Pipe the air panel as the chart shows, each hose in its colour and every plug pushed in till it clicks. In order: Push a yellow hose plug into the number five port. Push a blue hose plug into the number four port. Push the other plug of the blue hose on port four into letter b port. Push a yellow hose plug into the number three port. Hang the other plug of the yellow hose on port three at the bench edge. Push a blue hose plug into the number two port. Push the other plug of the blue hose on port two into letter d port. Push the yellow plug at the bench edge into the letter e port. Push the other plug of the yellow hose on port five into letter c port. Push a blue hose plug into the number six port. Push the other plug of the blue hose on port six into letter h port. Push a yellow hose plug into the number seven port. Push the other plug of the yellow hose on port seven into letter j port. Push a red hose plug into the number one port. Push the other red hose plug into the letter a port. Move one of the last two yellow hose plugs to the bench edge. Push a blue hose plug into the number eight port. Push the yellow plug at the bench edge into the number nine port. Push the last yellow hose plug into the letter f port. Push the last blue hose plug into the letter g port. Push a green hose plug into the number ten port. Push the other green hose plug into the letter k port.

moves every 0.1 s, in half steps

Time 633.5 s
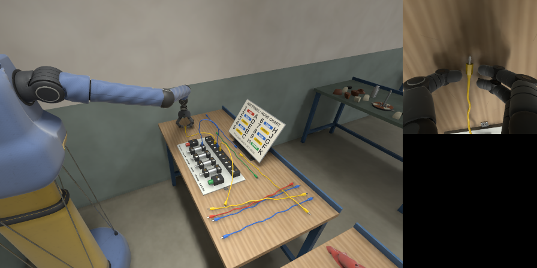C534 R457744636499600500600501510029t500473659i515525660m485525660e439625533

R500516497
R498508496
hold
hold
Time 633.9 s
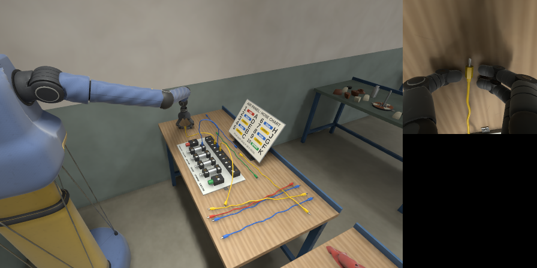C534 R457746636500600500600500510029t500474658i515525660m485525660e438627533

R498502496t500504500i500495500m500495500
hold
R498500496
Rt500503501i500496501m500496501
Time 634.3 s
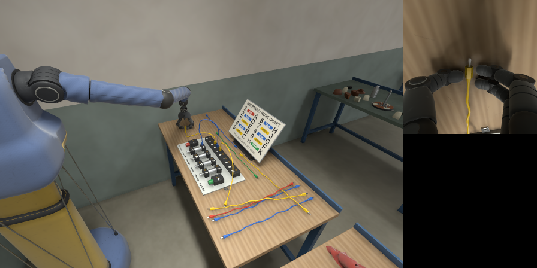C534 R458747636500600500600500510021t500477658i515520659m485520660e438627534

Ri500496501m500496501
Rt500503500i500496500m500495500
Rt500504500i500495500m500495500
Rt500504500i500495500m500495500
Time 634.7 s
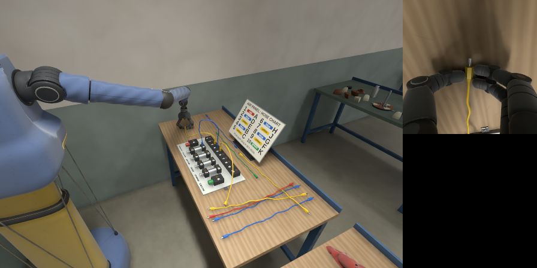C534 R458746636500600500600500510013t500480658i515516660m485515660e438627533

Rt500504500i500495500m500495500
Rt500498500i500501500m500495500
Rt500501499i500499499m500499499
Rt500504499i500497499m500498499
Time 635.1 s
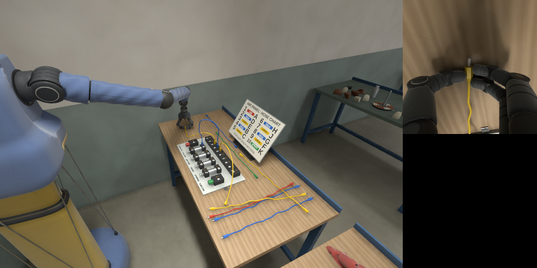C534 R458746636500600500600500510010t500481658i515514660m485512660e438627533

R495496496t500505499i500496499m500498499
R497490495m500497499
R497482495t500503499m500498499
R498476496
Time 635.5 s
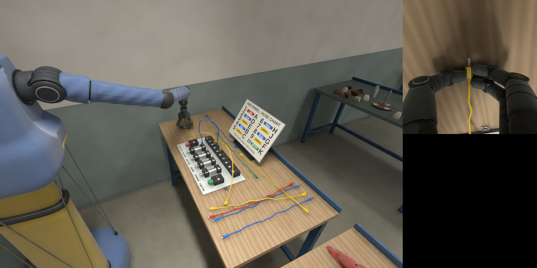C534 R457745636500600500600500510006t500483658i515513660m485511660e439626533

Rt500503499m500498499
R498490496i500497499m500497499
Rt500504498
Ri500496499m500496499
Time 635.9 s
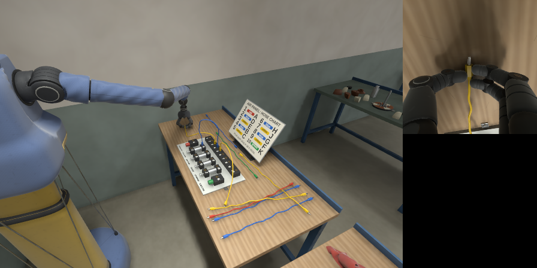C534 R457744636500600500600500510006t500484658i515513660m485511660e440625533

Rt500505497i500495498m500496498
R500484497m500496498
R498468499500496500500
R495446496500490500500t500507497i500494498m500495498
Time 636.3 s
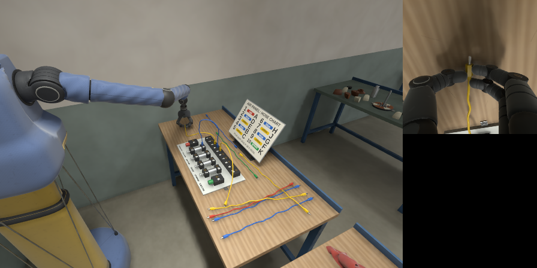C534 R457742636500600500600500510005t500484658i515512660m485510660e440623532

R489430491500482500500
R480420477500472500500t500508496i500493497m500494497e528442484
R467424458500464500500e539416470
R460440438500458500500t500509495i500491496m500493496e543398465
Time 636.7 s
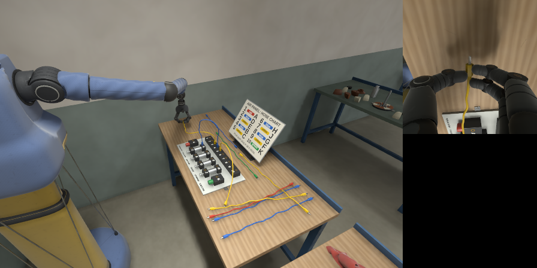C534 R453727632501600501596499529005t500484659i515512661m485510660e448609527

R454464426500454503500e536390470
R453484417499450504500
R452498412498448503500
R452510409498444503500
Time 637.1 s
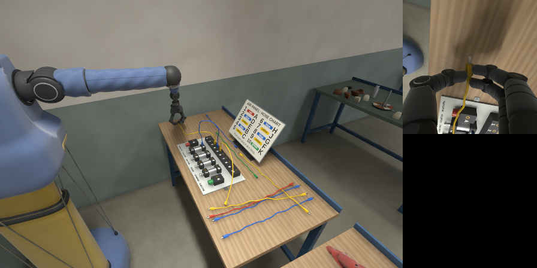C534 R443723617501600500580499560004t500484659i515512661m485510660e454584521

R455518409499442504500
R458520408500442503500
R462524406500442503500
R463528408500442503500
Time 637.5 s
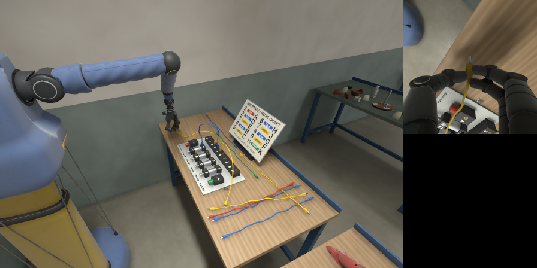C534 R435728598501600501549499587004t500484659i515512661m485510660e454567519

R463534408500444503500
R459538409499448502500
R456544414499452502500
R451550420499456502500
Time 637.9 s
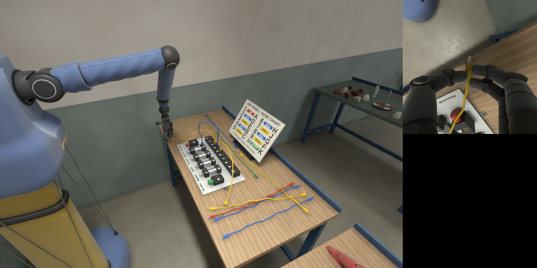C534 R426737580501600500512500599004t500484659i515512661m485510660e454563520

R449548439502464501500
R451542459500476500500
R459532478500488500500
R470522489500494500500
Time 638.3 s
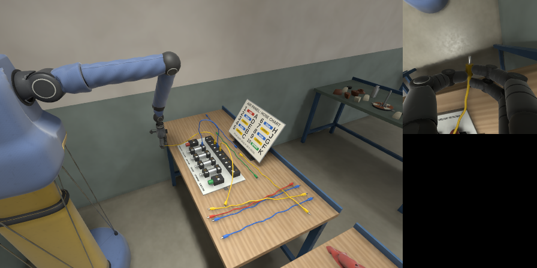C534 R417746571500600501493500600004t500484659i515512661m485510660e455570519

R487508494500498500500
R492500497
hold
hold
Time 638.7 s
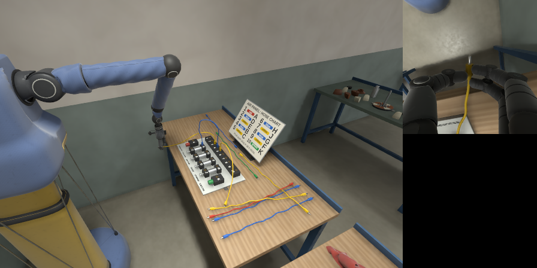C534 R415748571500600500492500600004t500484659i515512661m485510660e455573519

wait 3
R498498499
hold
hold
Rt500510495i500491495m500492496
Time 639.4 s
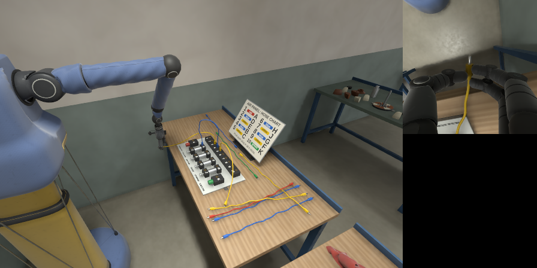C534 R415748571500600500493500600004t500484659i515512661m485510660e455573519

Rt500507496i500494496m500496497
Rt500499498i500503498m500505499
Rt500491501i500511499m500514500
Rt500488502i500513500m500516501
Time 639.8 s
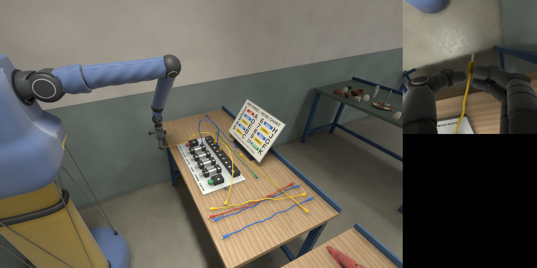C534 R415748571500600500493500600016t500479659i515518660m485518660e455573519

Rt500490501i500511501
Rt500496499i500505500m500505500
Rt500499499
hold
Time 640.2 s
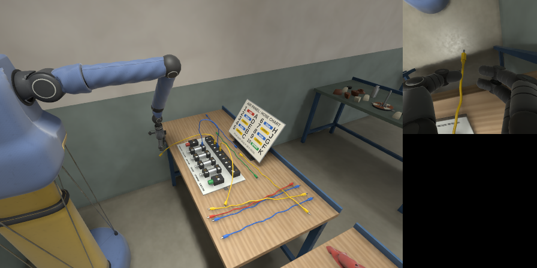C534 R415748571500600500492500600030t500473658i515526660m485526660e455573519

hold
hold
hold
hold
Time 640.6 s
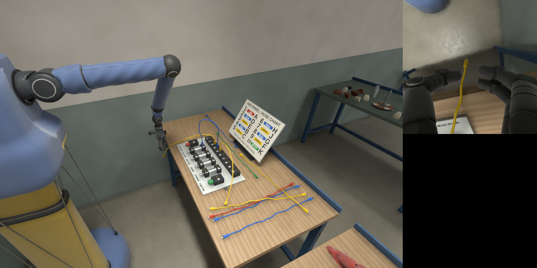C534 R415748571500600500492500600031t500473659i515526660m485526660e455573519

hold
hold
hold
hold
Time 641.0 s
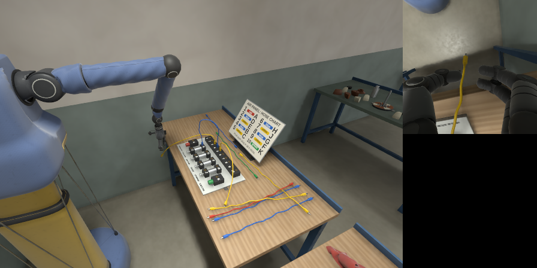C534 R415748571500600500492500600031t500473659i515526660m485526660e455573519

R500488500
R500478500
R503464510
R508458519
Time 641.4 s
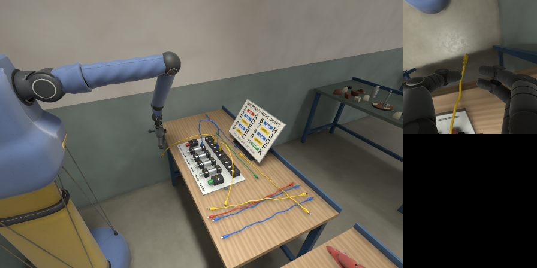C534 R415743573500600501493499600031t500473659i515526660m485526660e455570519

R518460532
R527474537
R527484534
R521490524
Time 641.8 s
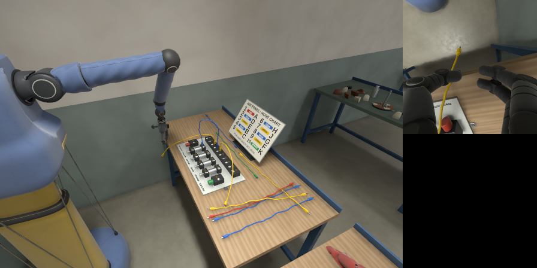C534 R421738580500600500493500600031t500473659i515526660m485526660e454566519

R511494511
hold
hold
hold
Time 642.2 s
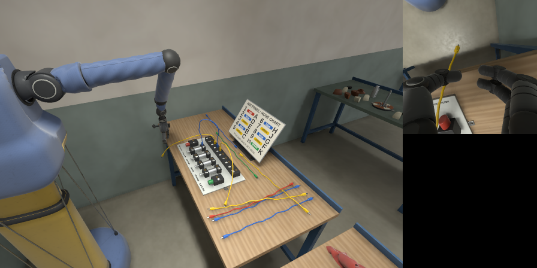C534 R422738581500600500492500600031t500473659i515526660m485526660e454566519

hold
hold
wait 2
R500480497
R500458497
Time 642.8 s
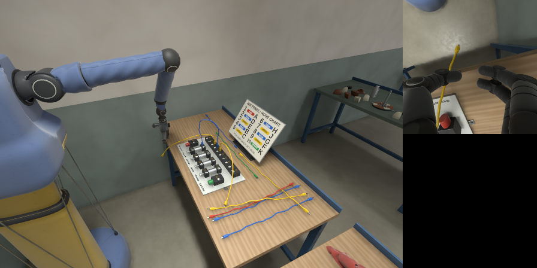C534 R422736581500600500492500600031t500473659i515526660m485526660e454565520

R500432497
R498414493
R500392487
R501378483
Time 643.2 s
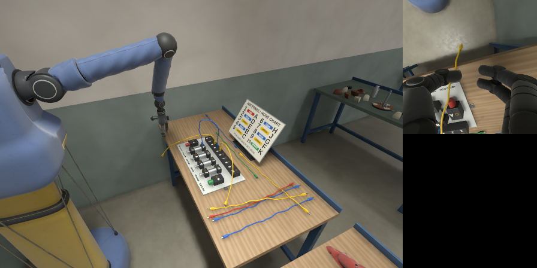C534 R422717579501600501492499600031t500473659i515526660m485526660e451547519

R503372474
R503376464e464372472
R507378452
R509384441
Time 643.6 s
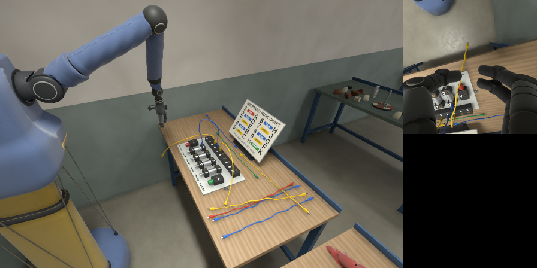C534 R423695573501600501492499600031t500473659i515526660m485526660e444519512

R510394426
R511408412
R513426396e460412428
R514442389e463426430
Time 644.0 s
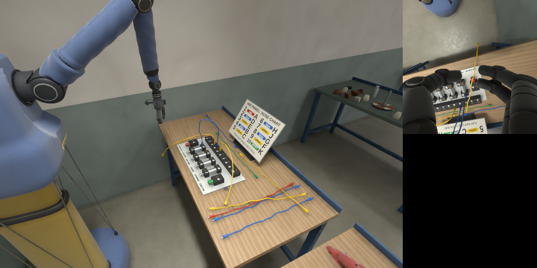C534 R426675553501600501492499600031t500473659i515526660m485526660e435496497

R513462396e474448439
R511478412e484468452
R508490435e492484471
R506494454e496492482
